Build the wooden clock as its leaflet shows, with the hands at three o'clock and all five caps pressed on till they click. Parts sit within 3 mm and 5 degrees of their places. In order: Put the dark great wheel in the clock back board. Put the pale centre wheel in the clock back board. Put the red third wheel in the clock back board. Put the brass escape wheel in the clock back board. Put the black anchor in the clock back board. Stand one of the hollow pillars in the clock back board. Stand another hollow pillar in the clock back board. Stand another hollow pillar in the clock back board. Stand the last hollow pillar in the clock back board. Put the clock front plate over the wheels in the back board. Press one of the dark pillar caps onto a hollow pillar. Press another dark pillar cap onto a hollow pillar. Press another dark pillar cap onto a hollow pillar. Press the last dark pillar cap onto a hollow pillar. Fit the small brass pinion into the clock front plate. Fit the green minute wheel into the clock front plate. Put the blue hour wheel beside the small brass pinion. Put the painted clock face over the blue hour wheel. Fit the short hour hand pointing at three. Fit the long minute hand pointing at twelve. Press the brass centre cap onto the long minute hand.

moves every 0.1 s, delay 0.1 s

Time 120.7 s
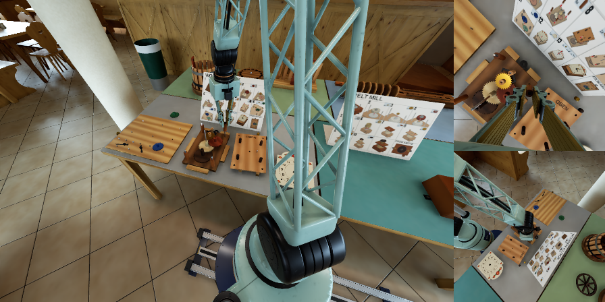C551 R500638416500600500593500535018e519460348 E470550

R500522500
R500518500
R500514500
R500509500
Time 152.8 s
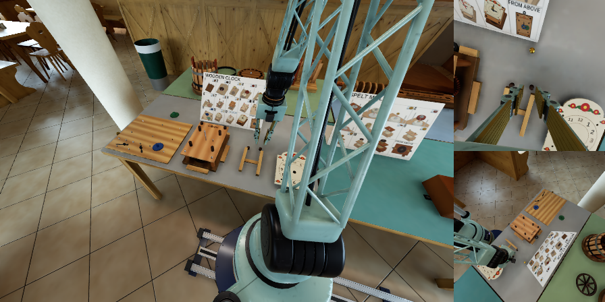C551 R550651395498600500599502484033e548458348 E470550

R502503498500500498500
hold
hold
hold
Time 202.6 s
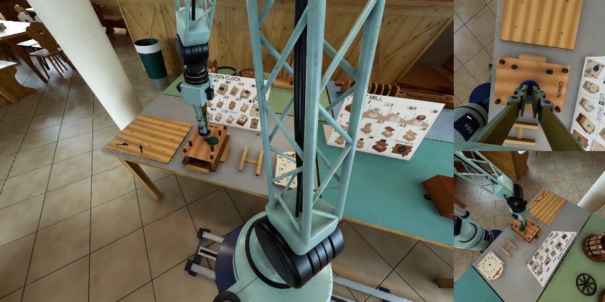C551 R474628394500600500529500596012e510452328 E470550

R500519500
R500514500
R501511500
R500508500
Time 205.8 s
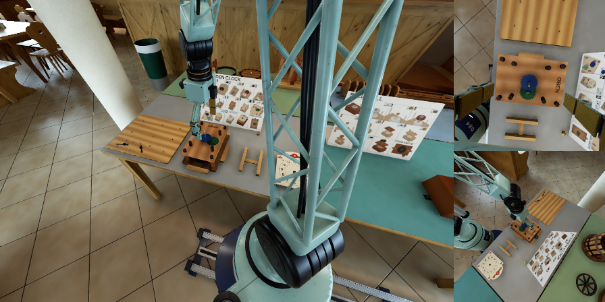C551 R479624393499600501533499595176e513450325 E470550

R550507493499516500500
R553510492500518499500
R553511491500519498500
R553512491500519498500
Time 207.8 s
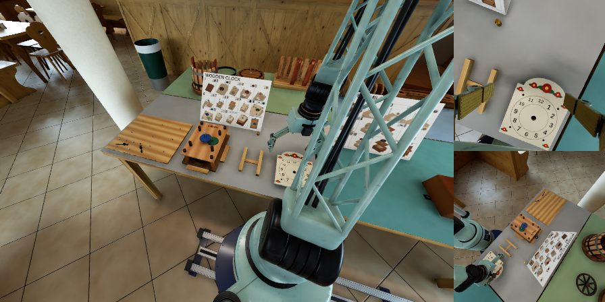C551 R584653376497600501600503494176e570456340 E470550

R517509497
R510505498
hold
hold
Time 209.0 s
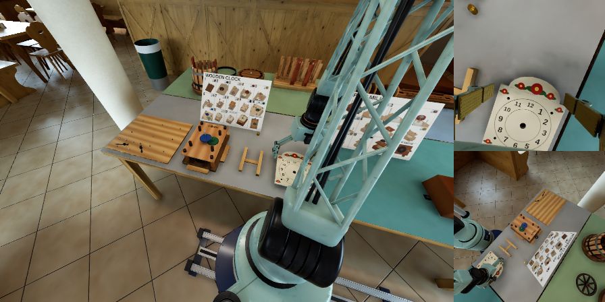C551 R591665375500600500600500491176e579464351 E470550

R499505500
hold
R500500500
hold
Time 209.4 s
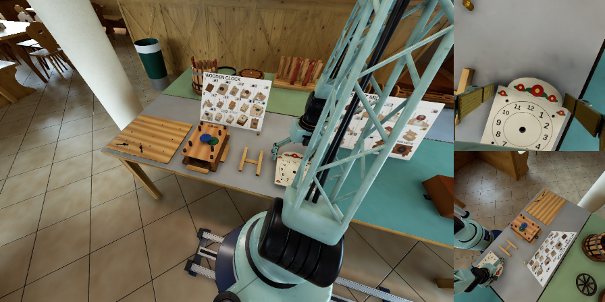C551 R590667375501600500600499492176e580467354 E470550

hold
hold
R500500500500500500468
hold
hold
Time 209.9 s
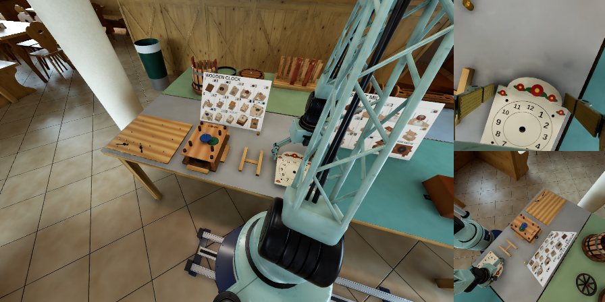C551 R591667375501600500600499492176e580467354 E470550

hold
hold
hold
hold
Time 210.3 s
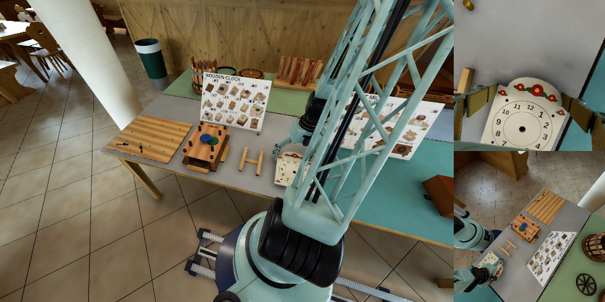C551 R591667375501600500600499492161e580466354 E470550

hold
R500498500
R500494500
R500492500
R500493500
R500496500
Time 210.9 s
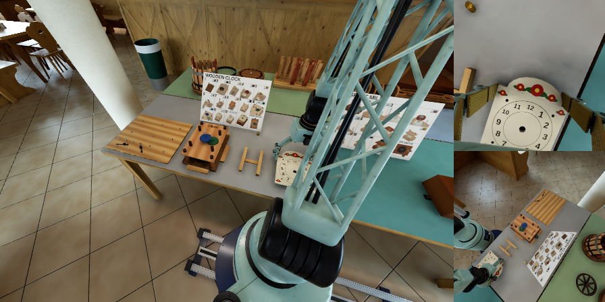C551 R591665375501600500600499492161e579465352 E470550

R500498500
hold
hold
R496491501
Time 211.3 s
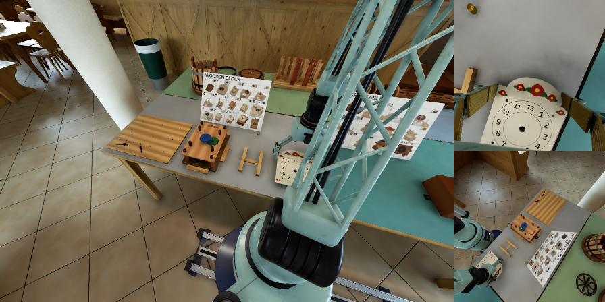C551 R591664375501600500600499492161e579464351 E470550

R491482503
R480474507
R469474512
R459473515
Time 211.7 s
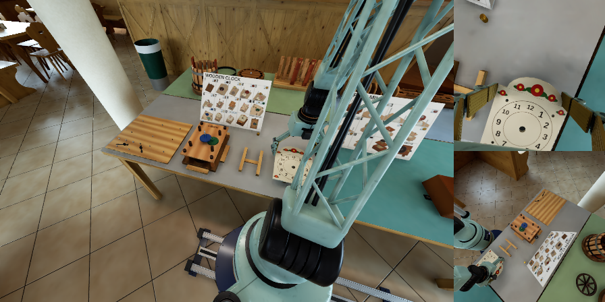C551 R585656377502600500600498491161e573460345 E470550

R454475516
R451478517
R450480518
R449482519
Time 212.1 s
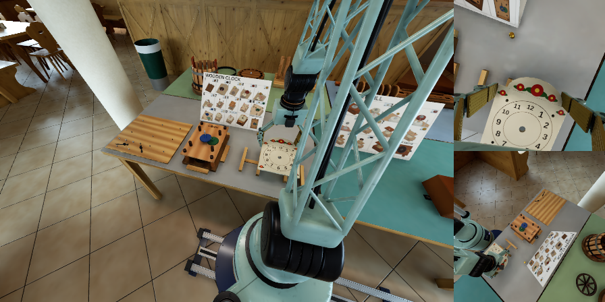C551 R566646384504600500600496491161e556454339 E470550

R448482518
R448484519
R449485518
R448486519
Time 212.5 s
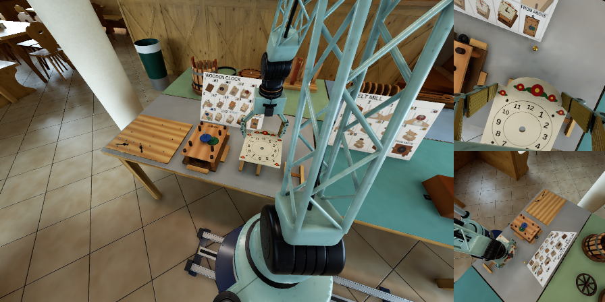C551 R547639391504600500600496491161e543451335 E470550

R448487519
R447488519
R447490519
R447490519
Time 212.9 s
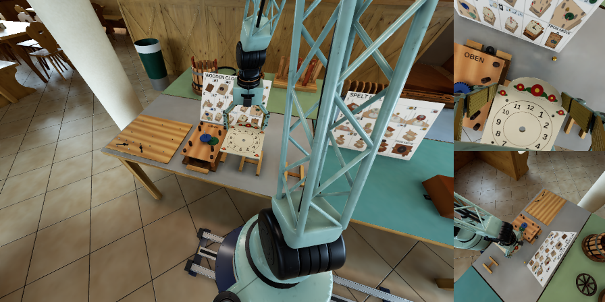C551 R523633400504600500600496491161e532451334 E470550

R447491519
R447492519
R447495520
R449497519
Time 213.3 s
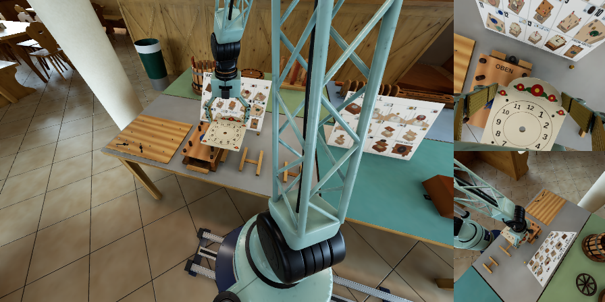C551 R501629408503600500600497491161e522453336 E470550

R453499518
R460502515500501502500
R468504512
R478505508
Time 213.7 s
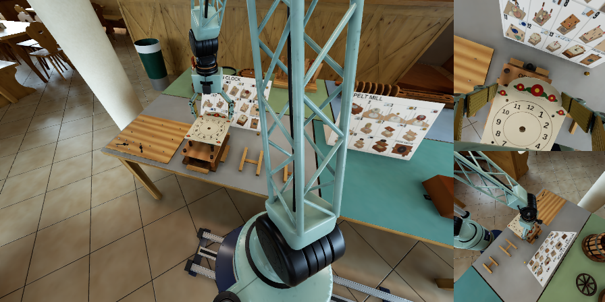C551 R483629414503600499599497490161e512457341 E470550

R487504506
R494503503
hold
hold
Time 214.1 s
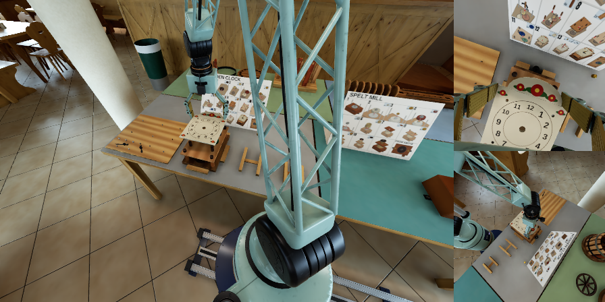C551 R478630416502600500600498490161e509459343 E470550

hold
R500503500499499501500
R499507500
R499509500
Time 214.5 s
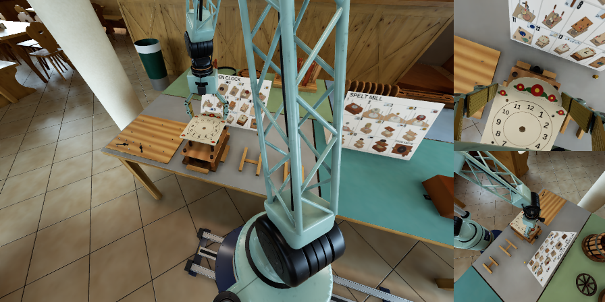C551 R478631416501600499600499491161e509459344 E470550

R500509500
R500510500
R500512500
R500513500
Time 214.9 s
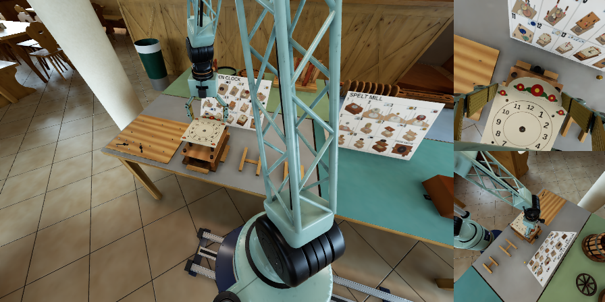C551 R478635416501600499600499491161e508461347 E470550

R500512500
R500509500
R500506500
R500504500
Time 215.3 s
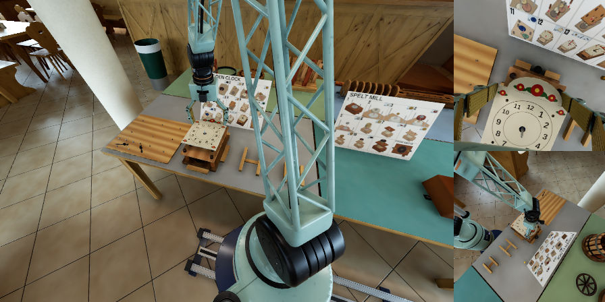C551 R478640416501600499600499491161e506463350 E470550

R500504500
R500504500
R500504500
R500505500
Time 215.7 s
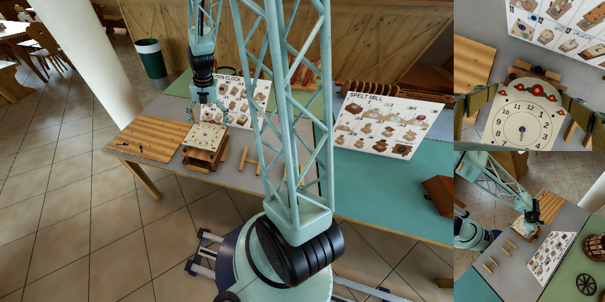C551 R478642416501600499600499491161e506464351 E470550

R500505500
hold
R500501499
hold
hold
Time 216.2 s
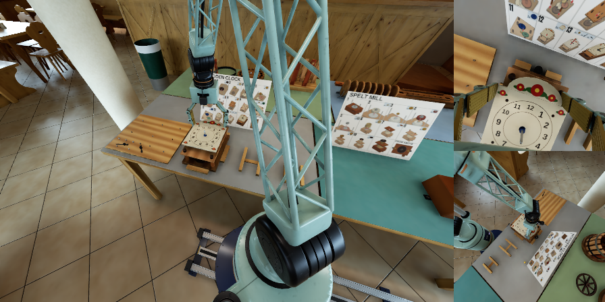C551 R478643416500600499600499491161e506465352 E470550

R500501500500500500514
hold
hold
hold
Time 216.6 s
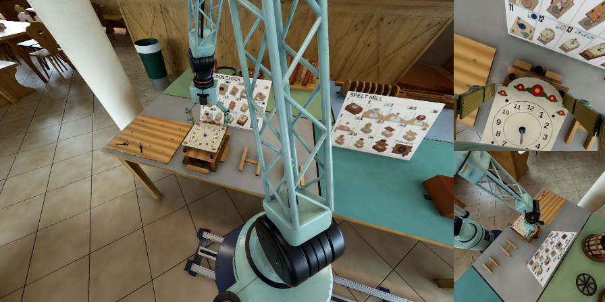C551 R478644416500600499600499491176e506465352 E470550

R500496500
R500487500
R496479499
R487476497500498500500
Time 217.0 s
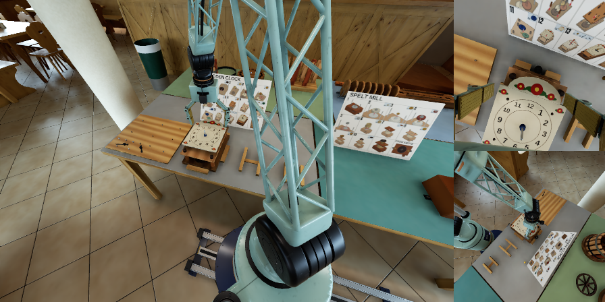C551 R477640416500600499600499491176e506464351 E470550

R474479494500496500500
R460486491500494500500
R451493489500492500500
R446499489500491500500
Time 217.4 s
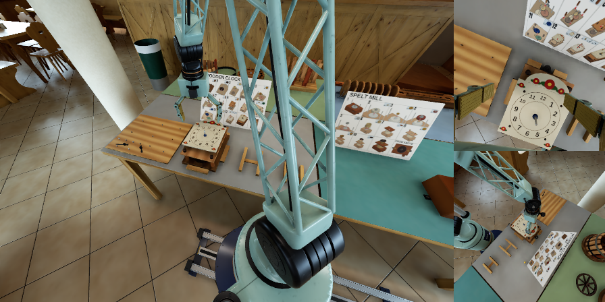C551 R465633413501600500600499498176e503461344 E470550

R446503489499491501500
R445506489499491501500
R446508488499492502500
R445508487500492502500
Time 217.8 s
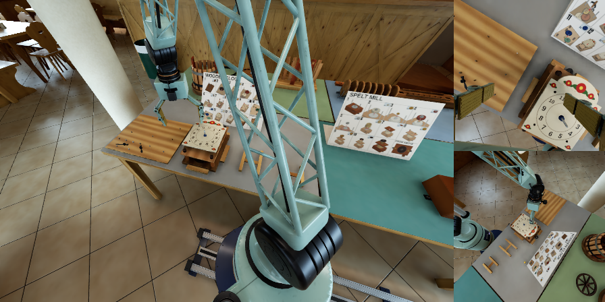C551 R442634409502600500599498511176e490464342 E470550

R446510489500491502500
R446511489500491502500
R447513489500491502500
R447513488500491503500
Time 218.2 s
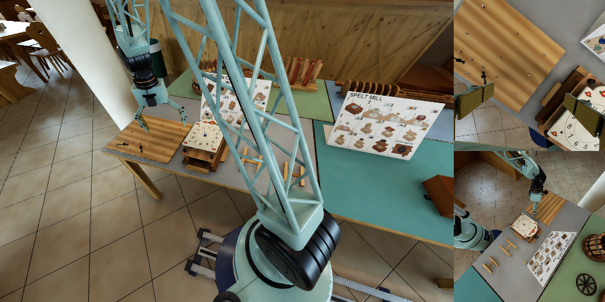C551 R420638404503600500597498523176e477470342 E470550

R447514488500492503500
R447515489500492503500
R448516490500492502500
R452516490500492502500
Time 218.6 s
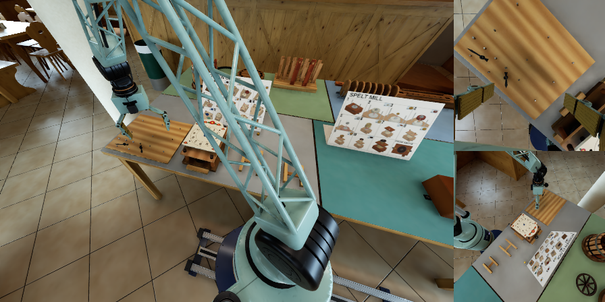C551 R397643399502600500594498535176e463477341 E470550

R458515491500493502500
R466514493500495503500
R475512496
R484509498
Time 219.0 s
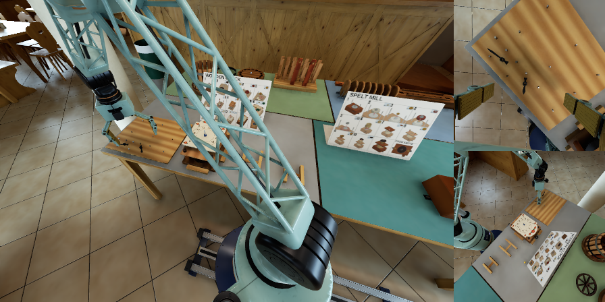C551 R381649395502600500590498543176e450486341 E470550

R491506499
hold
hold
hold
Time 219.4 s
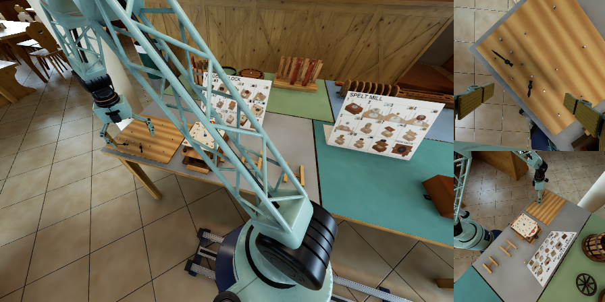C551 R378651395500600500590500543176e447489341 E470550

R500501500500500501460
R500503500501500500460
R500504500501500500460
R500504500501500500460
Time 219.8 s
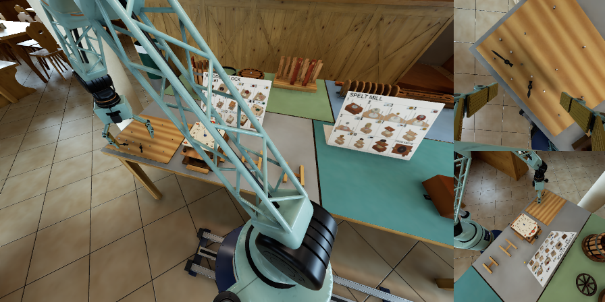C551 R378652395500600501590500543154e448488341 E470550

R500503501501500501460
R500503501501500501460
R501503500501500500460
R501503500500500500460
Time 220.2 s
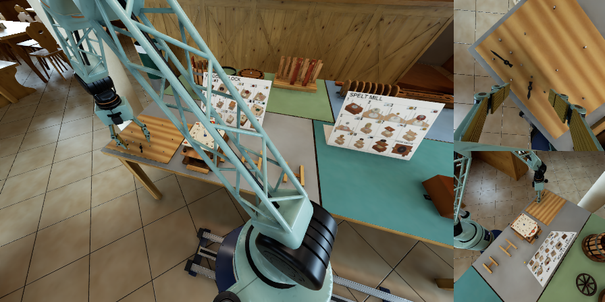C551 R378653395499600502590500543101e447489341 E470550

R500503500500500500460
R500503501501500501460
R500504500501499501465
R501505500
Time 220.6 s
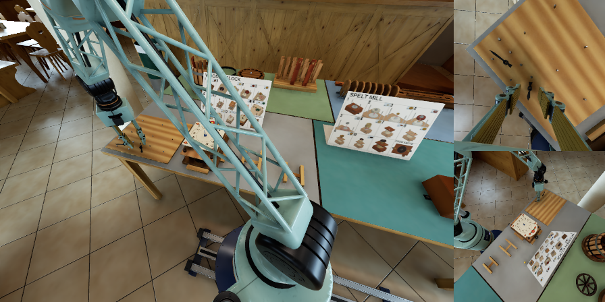C551 R378655395499600502590500543043e447489342 E470550

R500511501501500500500
R500515501
R500514500
R500511500
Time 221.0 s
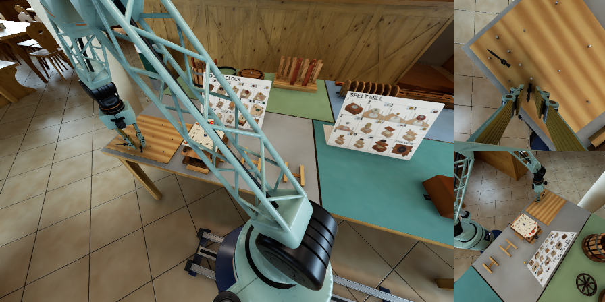C551 R378660396499600503590500543030e446491342 E470550

R500506499
hold
hold
hold
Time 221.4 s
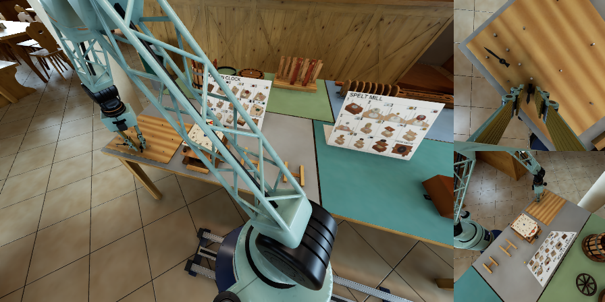C551 R378662395498600503590500543030e445492343 E470550

R500500500500500500477
hold
hold
hold
hold
